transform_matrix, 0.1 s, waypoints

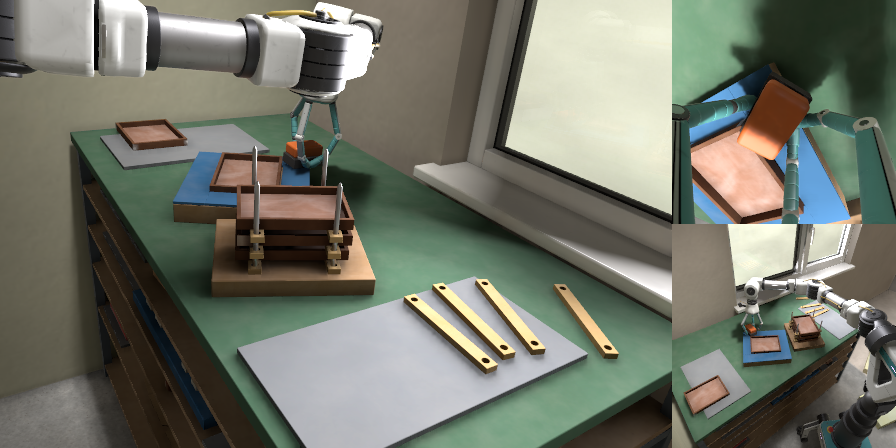R 574 -548 857, 4 11 -99, -83 -55 -9, 36, tips 0 -42 199, 6 15 194, -4 15 194. Base. Camera -606 -573 1290, 90 -4 -44, -1 -100 8
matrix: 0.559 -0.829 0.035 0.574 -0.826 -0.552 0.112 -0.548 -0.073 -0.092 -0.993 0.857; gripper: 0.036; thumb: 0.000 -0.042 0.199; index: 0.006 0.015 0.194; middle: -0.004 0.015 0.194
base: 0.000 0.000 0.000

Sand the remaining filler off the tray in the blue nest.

matrix: 0.560 -0.828 0.035 0.554 -0.825 -0.553 0.114 -0.557 -0.075 -0.093 -0.993 0.857; gripper: 0.021; thumb: 0.000 -0.008 0.190; index: -0.008 -0.005 0.186; middle: 0.009 -0.005 0.186
base: 0.000 0.000 -0.001
